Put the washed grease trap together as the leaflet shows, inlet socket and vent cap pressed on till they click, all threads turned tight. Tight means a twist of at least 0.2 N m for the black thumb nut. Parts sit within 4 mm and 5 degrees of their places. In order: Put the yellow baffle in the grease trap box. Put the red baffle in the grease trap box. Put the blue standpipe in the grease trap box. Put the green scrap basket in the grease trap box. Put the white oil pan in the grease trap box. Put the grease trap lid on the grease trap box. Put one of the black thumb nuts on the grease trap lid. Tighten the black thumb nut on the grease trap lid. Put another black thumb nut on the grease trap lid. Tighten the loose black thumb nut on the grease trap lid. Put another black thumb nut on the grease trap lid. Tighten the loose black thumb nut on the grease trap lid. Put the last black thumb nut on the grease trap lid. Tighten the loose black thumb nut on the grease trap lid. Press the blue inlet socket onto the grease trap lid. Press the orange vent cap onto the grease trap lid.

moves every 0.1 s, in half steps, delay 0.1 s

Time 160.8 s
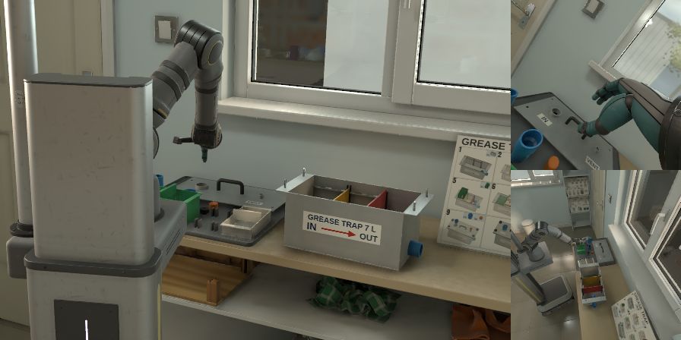C517 R469629733491584554517448584050t513508605i518570605m503571606e472545633

R406502562463478488500
R402502564461482488500
R400508566459488488500
R398518564457492488500
R402536562459494488500
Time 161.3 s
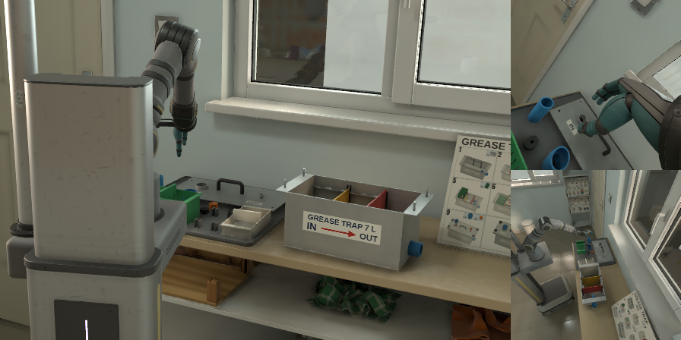C517 R448631746493597525500475597050t513508605i518570605m503571606e459546644

R411556555463496490500
R438566540471498491500
R462564524479498492500
R485544512
R494522505
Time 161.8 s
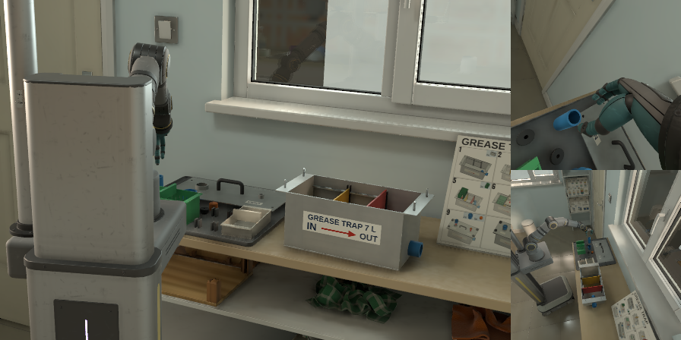C517 R433644755500600501496499600050t513508605i518570605m503571606e442560659

R500506500500500500500
R502500500500500500500
hold
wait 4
R502498498
R504498498
